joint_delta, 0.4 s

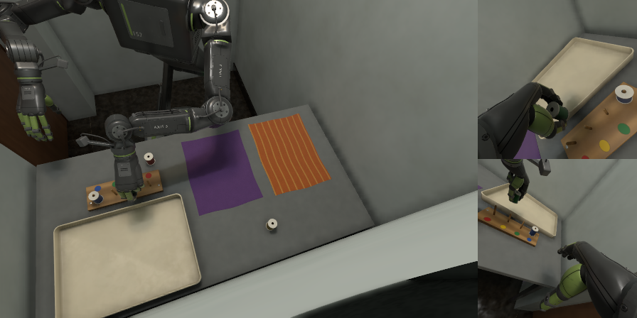R joints 41 66 -40 128 -128 67 -143, 456 -233 953, 14 5 -99, 94 31 15, 96, tips 15 -12 123, 21 106 124, 4 106 125, -13 107 122, -28 104 102. L joints 65 16 -63 83 27 -94 71, 597 80 903, 0 1 -100, -95 -33 0, 25, tips 16 -27 124, 23 -68 125, 6 -66 125, -10 -43 55, -22 -42 51. Torso joints 402. Base. Camera 815 408 1703, -46 -1 -89, -20 98 9

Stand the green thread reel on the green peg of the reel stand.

R502499500501500502501500 L519378474382481532502485t500489498i499505499m500506498r500500500l500500500 B500500500
